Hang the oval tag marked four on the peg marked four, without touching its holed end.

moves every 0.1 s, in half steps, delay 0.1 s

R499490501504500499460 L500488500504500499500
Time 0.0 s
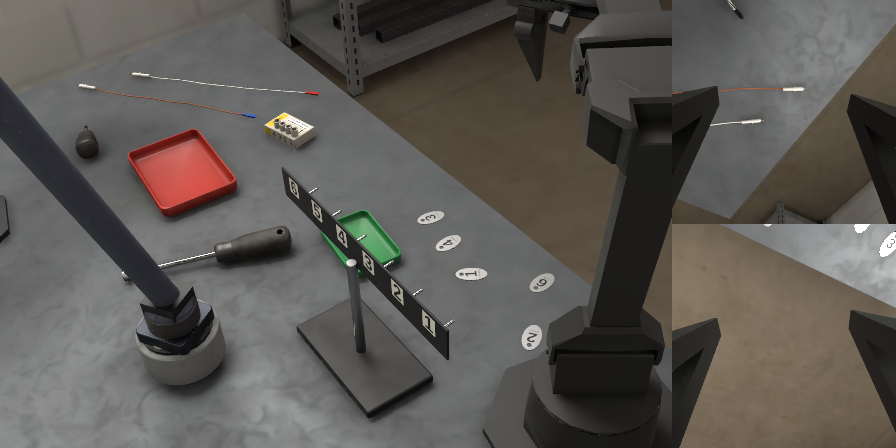C541 R553629457500600498409501541066 L370631557499600498409500542066

R490506507503500500460
R474532513503500500460
R448564520501498499460 L501488501
R424592526501496499465
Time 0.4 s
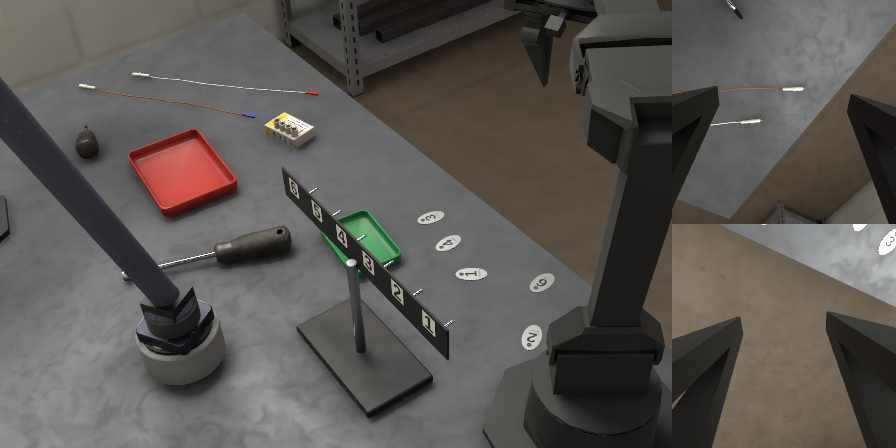C541 R551632458500600499409501542038 L369631557499600498409500542066

R407608526503494500500
R400616518503492500500
R401620507
R401624496503496500500
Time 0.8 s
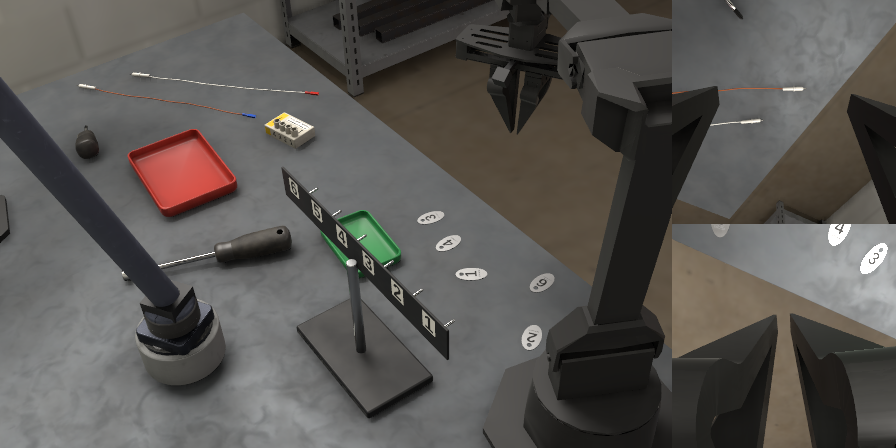C541 R538649462501600499408501540006 L369631557499600498409500542066

R408622489503500500500
R420616487503502500500
R437600490503504500500
R454580494503506500500
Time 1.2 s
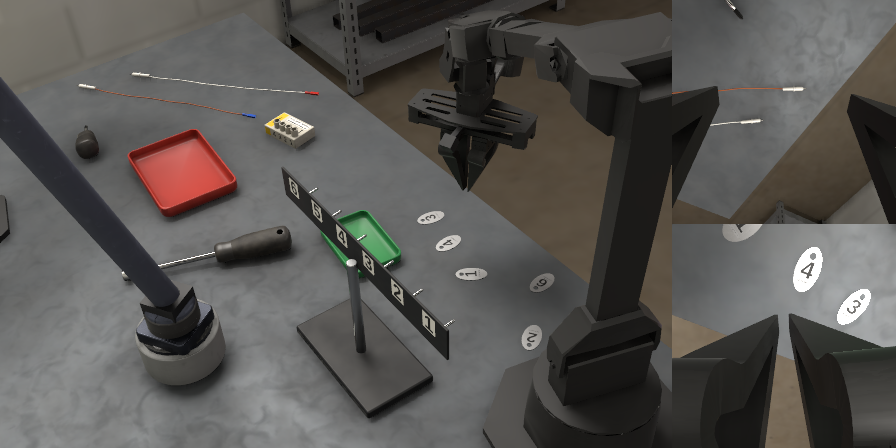C541 R522671460501600499409501541006 L369631557499600498409500542066

R469558499503508500500
R479540500
R487524501503504500500
hold
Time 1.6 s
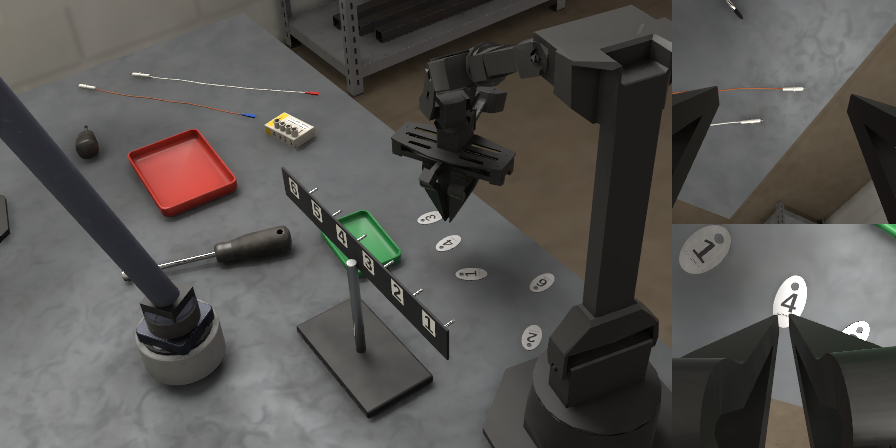C541 R519679459501600500410501544006 L369631557499600498409500542066

hold
hold
R497500503
R504510507
R512522513501500501500
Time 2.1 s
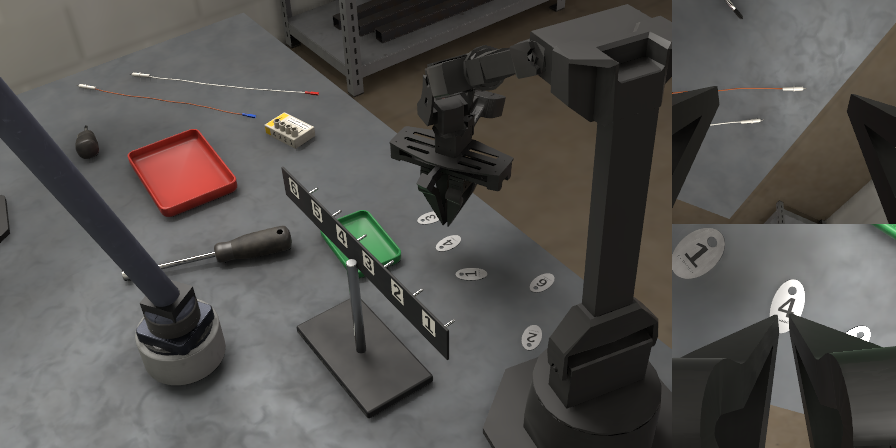C541 R518680459501600500410501545006 L369631557499600498409500542066

R515534516
R516538518500502503500
R512536513
R507528507
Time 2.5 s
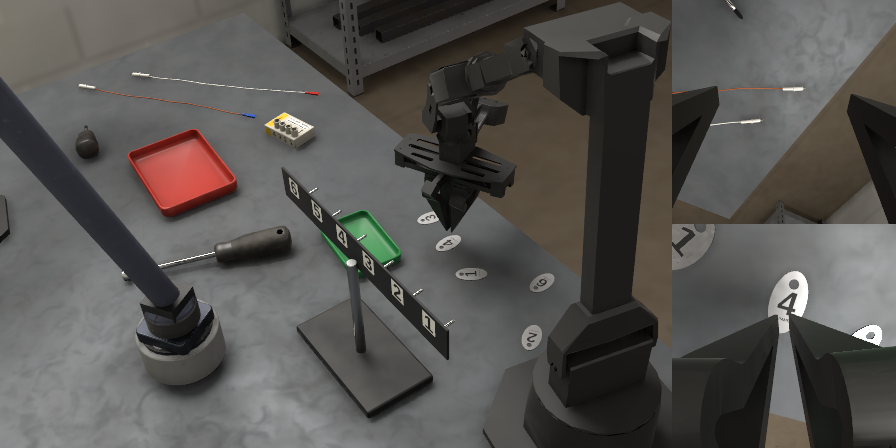C541 R520685461500600500410500544006 L369631557499600498409500542066

R504522502
R503518497499502501500
R503514497
R506508500
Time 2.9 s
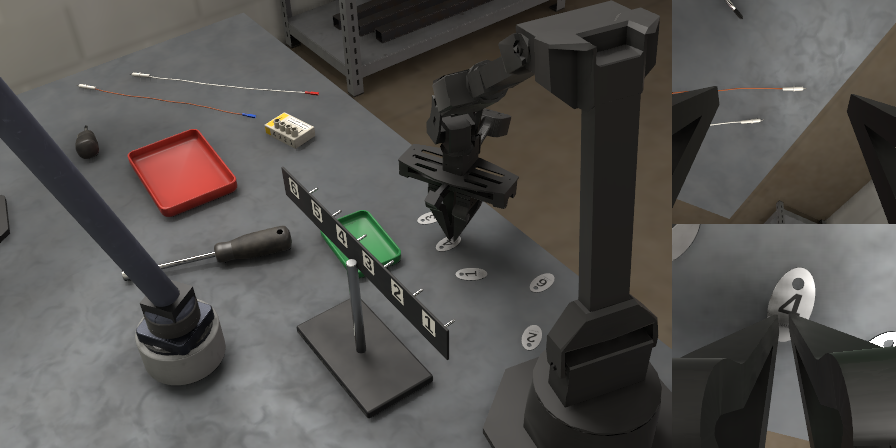C541 R521689462500600499411500545006 L369631557499600498409500542066

R520500522501500499500
R536494548504498499500
R550494579504498499500
R555494602506498500500
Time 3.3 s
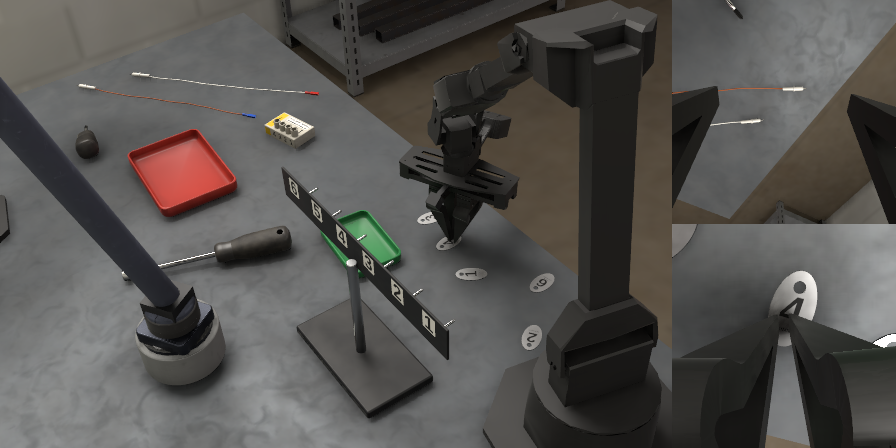C541 R521690463500600499410500543006 L369631557499600498409500542066

R542496611504496502500
R526496612504494502500
R513496600504494502500
R505496582
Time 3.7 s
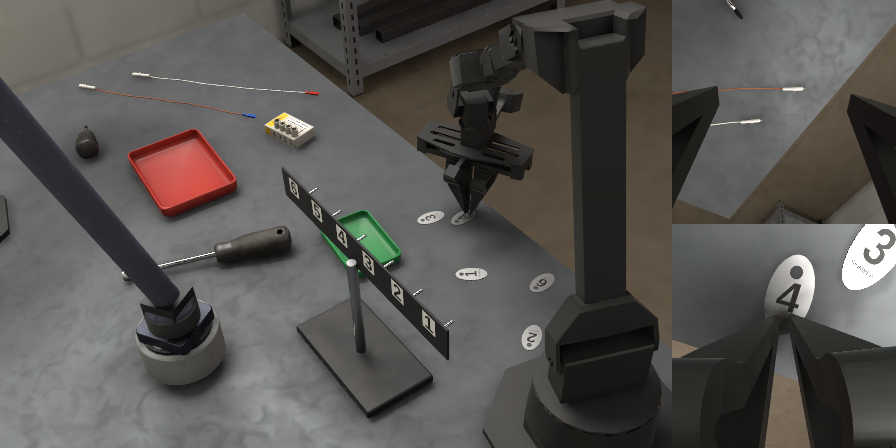C541 R528690479499600500409499541006 L369631557499600498409500542066

R502496555503498500500
hold
hold
hold
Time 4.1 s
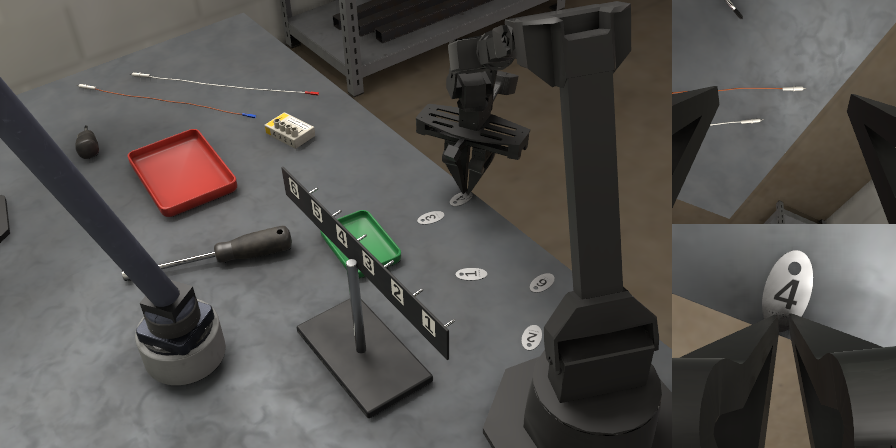C541 R528690486499600500408499539006 L369631557499600498409500542066

hold
R502476517507500502500
R500458521510498502500
R500448521
R499442520
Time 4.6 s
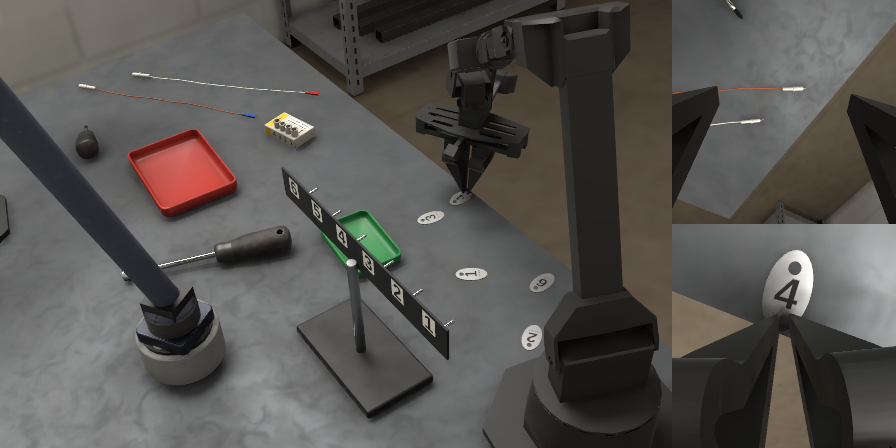C541 R528689487499600500408500539006 L369631557499600498409500542066

R493452507510502502500
R486470494508502500500
R486492488506502500500
R488512487500500500500
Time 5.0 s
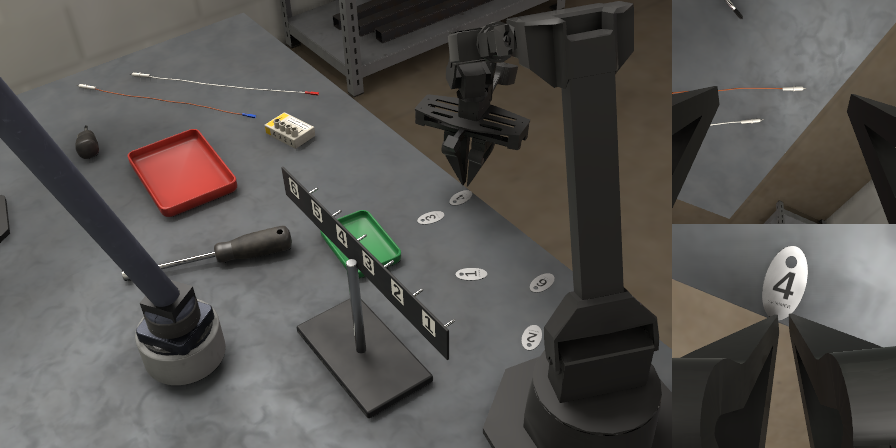C541 R527686486499600501408499540006 L369631557499600498409500542066

R492514491500498500500
R496516493497500500500
R498516491
R500510494497498500500
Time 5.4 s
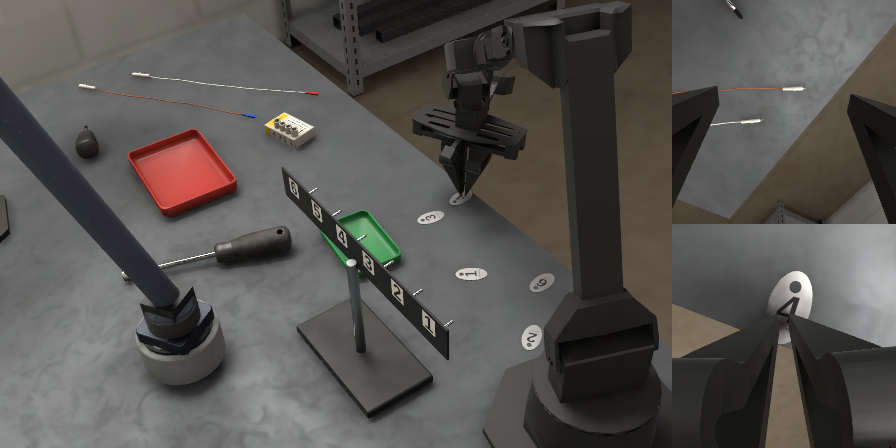C541 R527689485500600500408500539006 L369631557499600498409500542066

R510504505500492500500
R519500515500484500500
R526500520500482500500
R529500523500486500500
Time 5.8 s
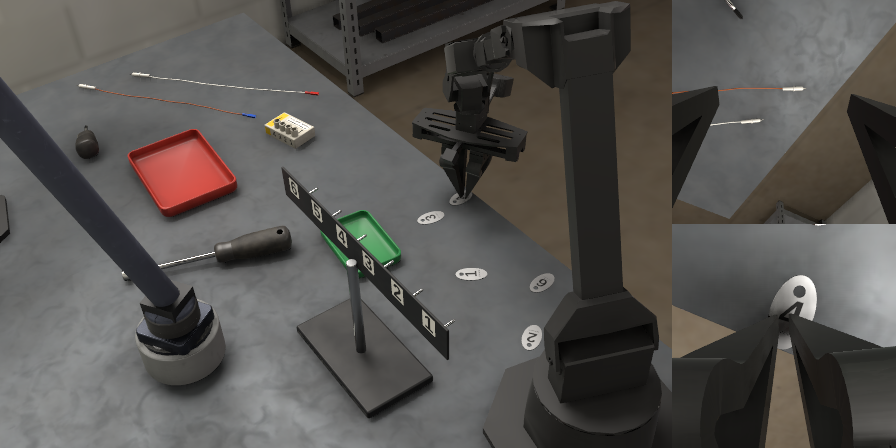C541 R527690484500600499406500535006 L369631557499600498409500542066

R529500520503492500500
R526500517503496500500
R523500514
hold
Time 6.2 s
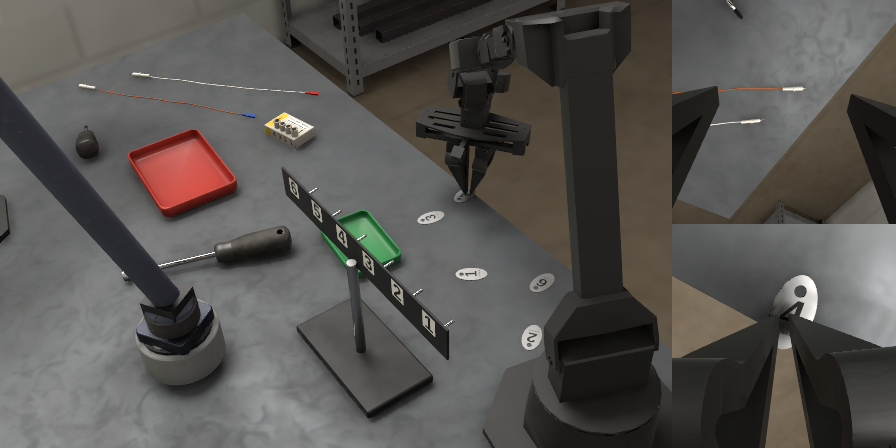C541 R528690486499600499404500527005 L369631557499600498409500542066

R519500512501502499500
hold
hold
R521500511501500499500
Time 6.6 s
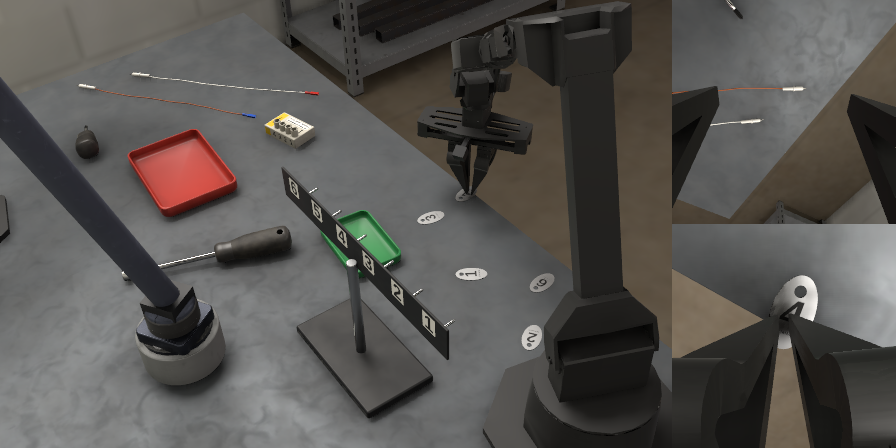C541 R529690486499600498404500527005 L369631557499600498409500542066

R523500514503498497500
R525500515503498497500
R525500515
R523500514501500499500
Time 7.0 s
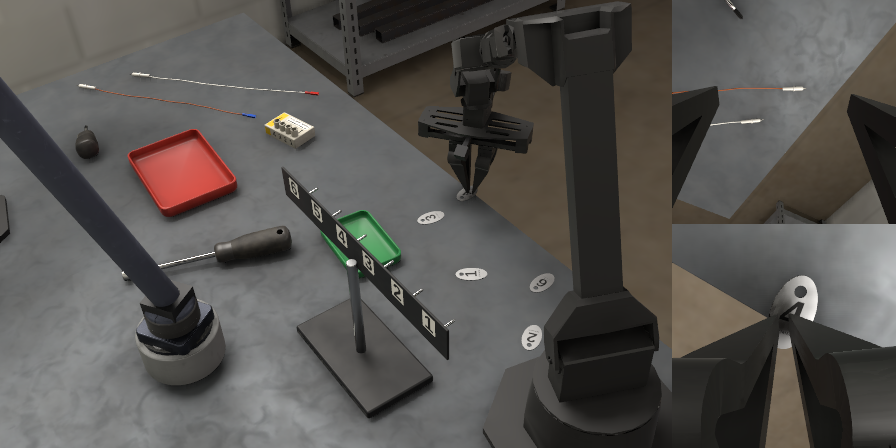C541 R529690487499600499403500525005 L369631557499600498409500542066

hold
hold
hold
R505488506503498500500
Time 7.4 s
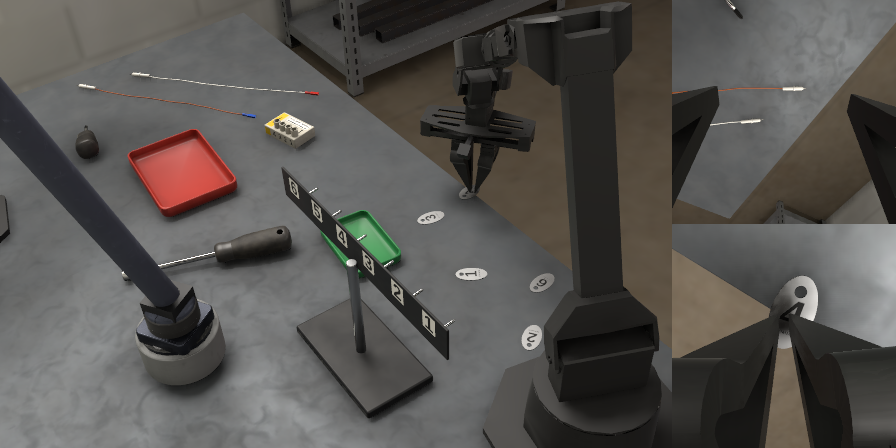C541 R530690487500600499403500524006 L369631557499600498409500542066

R494476505506496500500
R491466511508496500500
R491454517
R491442519510498502500
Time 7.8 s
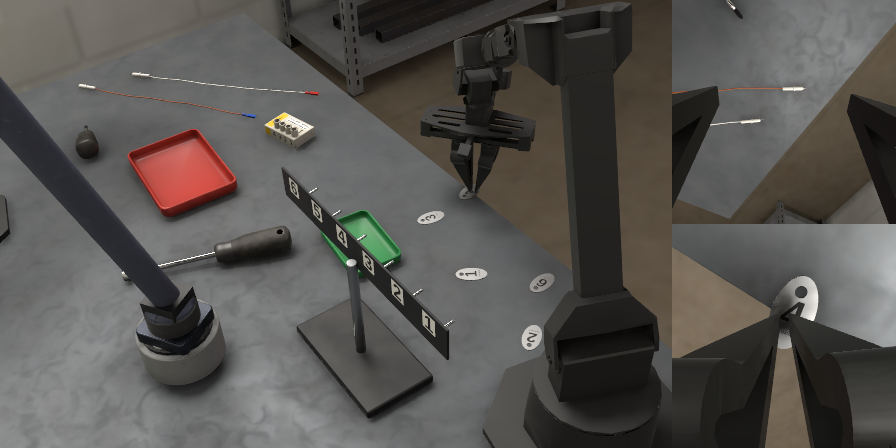C541 R530689487500600498403500523006 L369631557499600498409500542066

R491432519511502503519
R494436505507518510500
R495444488499540517500
R491456478493568528500
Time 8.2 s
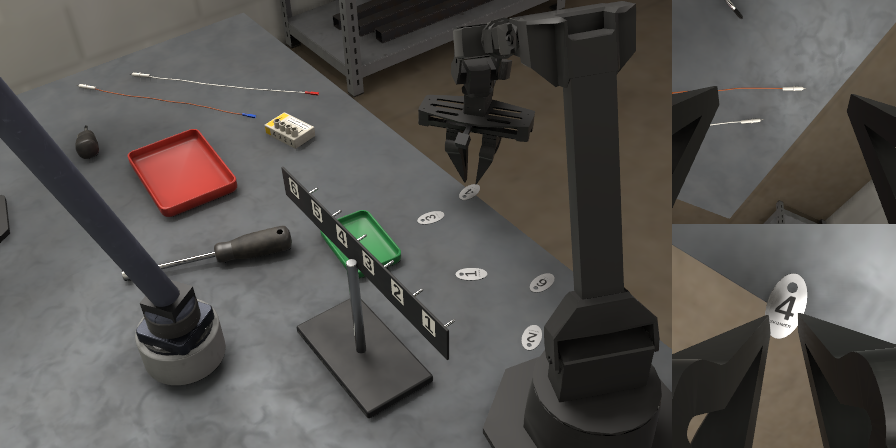C541 R529685487498600498404498527019 L369631557499600498409500542066

R490470471487590536500
R483478470483602543500
R480480472478608544500
R478478479475610544500
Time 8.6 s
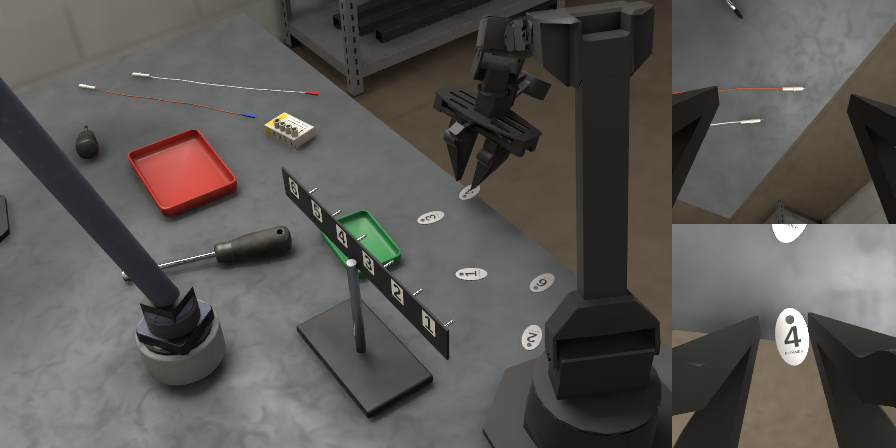C541 R527683481478597493429488569025 L369631557499600498409500542066

R481476485473610544500
R482474492470608544500
R486472499468608545500
R490470504464608547500
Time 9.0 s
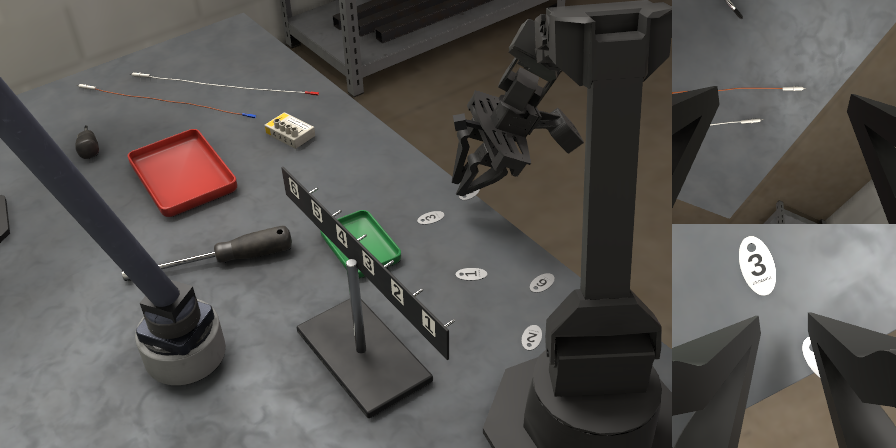C541 R524683478453588497484495599025 L369631557499600498409500542066

R495468510461608546500
R502468514458608546500
R509466519458606546500
R515466522458604549500
